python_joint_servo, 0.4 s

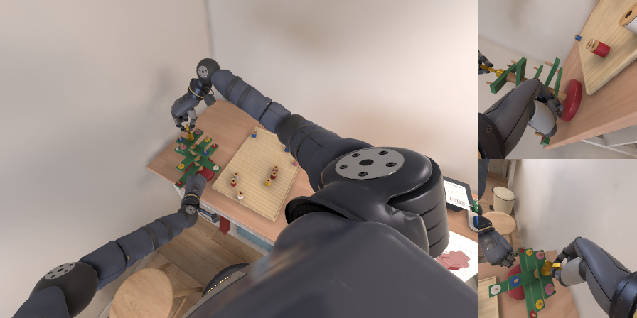R joints 48 34 -32 77 76 -81 -46, 608 -220 292, 0 2 -100, 41 91 2, 0, tips 15 37 124, 16 57 125, 7 45 63, -10 43 56, -22 42 51. L joints 49 -2 -113 61 -38 -39 88, 524 -162 61, 61 -10 -78, -40 81 -42, 0, tips 21 -44 81, 18 -48 125, 6 -43 74, -10 -40 66, -22 -39 60. Torso joints 879. Base. Head -40 54. Camera 108 -47 781, 45 -38 -81, -64 -77 0
right.servo_j([0.840, 0.601, -0.553, 1.339, 1.328, -1.417, -0.802])
right.gripper.move(0.000)
right.move_thumb(0.015, 0.037, 0.124)
right.move_index(0.016, 0.057, 0.125)
right.move_middle(0.007, 0.045, 0.063)
right.move_ring(-0.010, 0.043, 0.056)
right.move_little(-0.022, 0.042, 0.051)
left.servo_j([0.860, -0.030, -1.966, 1.057, -0.664, -0.685, 1.535])
left.gripper.move(0.000)
left.move_thumb(0.021, -0.044, 0.081)
left.move_index(0.018, -0.048, 0.125)
left.move_middle(0.006, -0.043, 0.074)
left.move_ring(-0.010, -0.040, 0.066)
left.move_little(-0.022, -0.039, 0.060)
torso.move(0.879)
base.move(0.000, 0.000, 0.000)
head.move(-0.698, 0.942)

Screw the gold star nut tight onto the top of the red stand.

right.servo_j([0.718, 0.654, -0.540, 1.608, 0.987, -1.268, -0.130])
right.move_thumb(0.018, 0.053, 0.118)
right.move_index(0.019, 0.042, 0.119)
right.move_ring(-0.010, 0.042, 0.056)
left.servo_j([0.860, -0.031, -1.966, 1.054, -0.665, -0.683, 1.537])
left.move_thumb(0.022, -0.045, 0.081)
left.move_index(0.017, -0.048, 0.125)
left.move_middle(0.006, -0.043, 0.075)
head.move(-0.696, 0.941)
